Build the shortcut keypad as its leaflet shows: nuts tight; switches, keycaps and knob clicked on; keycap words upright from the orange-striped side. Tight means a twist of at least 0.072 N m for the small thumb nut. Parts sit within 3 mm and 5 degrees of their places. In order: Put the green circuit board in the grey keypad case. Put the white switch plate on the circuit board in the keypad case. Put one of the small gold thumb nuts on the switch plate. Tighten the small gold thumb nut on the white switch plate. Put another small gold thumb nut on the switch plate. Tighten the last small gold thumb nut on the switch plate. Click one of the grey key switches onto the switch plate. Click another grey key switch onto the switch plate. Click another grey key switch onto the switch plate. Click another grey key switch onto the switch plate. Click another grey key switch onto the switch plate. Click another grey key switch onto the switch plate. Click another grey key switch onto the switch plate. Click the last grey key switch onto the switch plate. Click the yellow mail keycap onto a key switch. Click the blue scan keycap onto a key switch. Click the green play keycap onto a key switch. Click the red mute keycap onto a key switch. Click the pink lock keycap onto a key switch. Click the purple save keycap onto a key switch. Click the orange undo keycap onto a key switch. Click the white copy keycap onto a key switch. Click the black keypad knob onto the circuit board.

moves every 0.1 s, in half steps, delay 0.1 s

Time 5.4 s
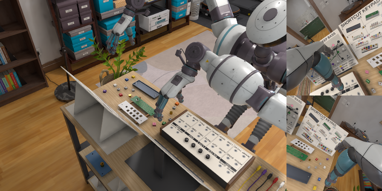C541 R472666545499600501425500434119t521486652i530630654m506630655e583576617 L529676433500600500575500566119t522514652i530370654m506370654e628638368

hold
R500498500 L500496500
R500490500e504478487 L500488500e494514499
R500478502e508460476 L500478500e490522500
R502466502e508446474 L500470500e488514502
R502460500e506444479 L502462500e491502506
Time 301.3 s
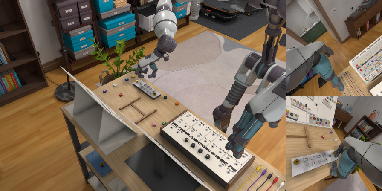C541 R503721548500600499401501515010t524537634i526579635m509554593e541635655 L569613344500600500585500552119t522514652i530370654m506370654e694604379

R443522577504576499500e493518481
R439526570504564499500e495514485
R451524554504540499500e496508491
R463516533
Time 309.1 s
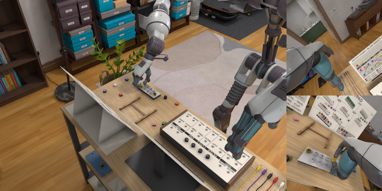C541 R497727535500600501418501442009t524537634i527576636m509556578e541632656 L569613344500600500585500552119t522514652i530370654m506370654e694604379

Rm500498509
R498494500m500500508
R499484504m500501506
R497480509500502500500
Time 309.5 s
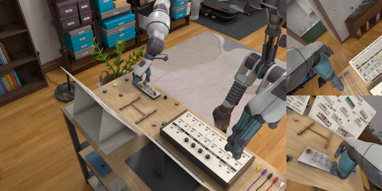C541 R497725535500600501418501442007t524539634i526578635m509554590e541632656 L569613344500600500585500552119t522514652i530370654m506370654e694604379

R498482513e502482512
R498488513500502500500m499500501
hold
Rm500500501
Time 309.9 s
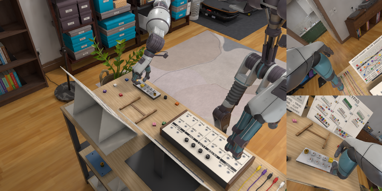C541 R497723537500600501418500443008t524539634i526578635m509554592e541629658 L569613344500600500585500552119t522514652i530370654m506370654e693604379

hold
hold
R495502493
R491502483
R488502476
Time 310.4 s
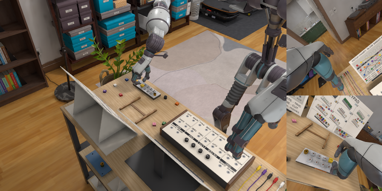C541 R496723536500600501418501443008t524539634i526578635m509554593e541630657 L569613344500600500585500552119t522514652i530370654m506370654e693604379

R488504476500502500500
R491512483
R496518491
R498522498
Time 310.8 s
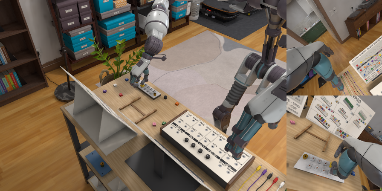C541 R494725532501600501417501444008t524539634i526578635m509554593e539632653 L569613344500600500585500552119t522514652i530370654m506370654e693604379

R500520498
R500524500
R498526500
hold
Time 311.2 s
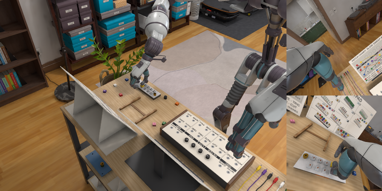C541 R494726532500600500417501444007t523539631i526578635m509554593e539633652 L569613344500600500585500552119t522514652i530370654m506370654e694604379

R498524500t502499503
hold
Rt502499504
R496520501t502498504
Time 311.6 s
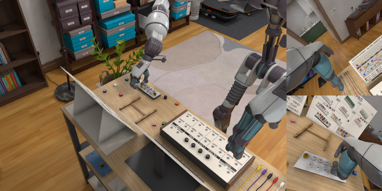C541 R495726532501600501417501444007t523539630i526578635m509554593e539633652 L569613344500600500585500552119t522514652i530370654m506370654e693604379

R492506503t501498503
R486490513t502498504
R465478543t501498504
R444470575498498502500e523454549
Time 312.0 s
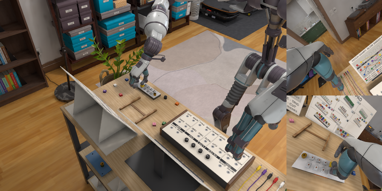C541 R491725535501600501417501444009t525537634i526578635m509554593e540631655 L569614343500600500585500552119t522514652i530370654m506370654e693604379

R430480596498496500500t499500500
R428496600500494500500
R435518591500494500500
R444524573
